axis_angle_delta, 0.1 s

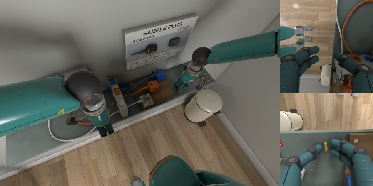R 469 -278 20, 0 0 -100, -9 100 0, 16, tips 0 -17 146, 12 16 146, -12 16 147. L 376 138 153, -1 0 -100, 100 5 -1, 30, tips 0 24 146, 12 -23 146, -12 -23 146. Base. Camera 212 94 633, 43 -21 -88, -35 -93 5

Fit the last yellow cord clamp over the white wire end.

right position: 0.0 0.0 0.0; gripper: 1.1; thumb: 0.0 0.5 0.0; index: 0.0 -0.4 0.0; middle: 0.0 -0.5 0.0
left position: 0.0 0.0 0.0; gripper: 3.0; thumb: 0.0 0.0 0.0; index: 0.0 0.0 0.0; middle: 0.0 0.0 0.0
base: 0.0 0.0 0.0
